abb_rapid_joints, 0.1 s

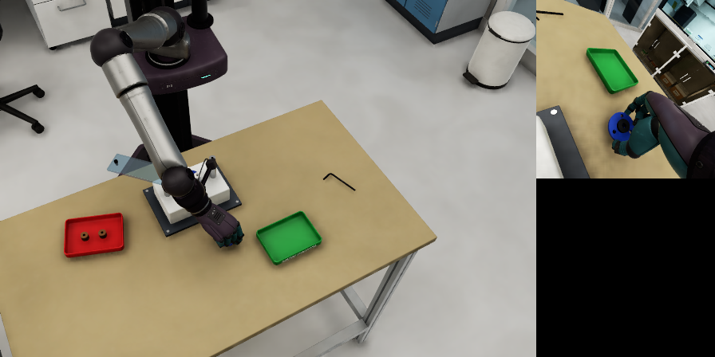R joints 39 62 41 73 -5 33 -53, 676 -60 25, -5 6 -100, 81 59 0, 34, tips 15 12 124, 15 79 125, 6 44 72, -10 40 64, -21 39 58. Torso joints 671. Base. Camera 1347 -325 1255, -52 29 -80, 43 90 5
MoveAbsJ [38.8,62.5,41.4,73.3,-5.4,33.2,-53.4], vmax, fine, tool0;
g_MoveTo 34.5;
Set_thumb [15.0,12.0,124.5];
Set_index [15.2,79.1,125.3];
Set_middle [6.1,43.8,71.7];
Set_ring [-9.8,40.2,63.5];
Set_little [-21.3,38.8,57.6];
Set_torso [671.2];
Set_base [0.0,0.0,0.0];

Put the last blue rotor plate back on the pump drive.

MoveAbsJ [38.9,61.5,41.6,73.3,-5.2,34.0,-53.0], vmax, fine, tool0;
g_MoveTo 19.5;
Set_thumb [17.0,33.0,121.5];
Set_index [17.2,60.1,122.3];
Set_middle [6.1,43.8,68.7];
Set_ring [-9.8,40.2,60.6];
Set_little [-20.3,39.8,54.6];
Set_base [0.0,0.1,0.0];
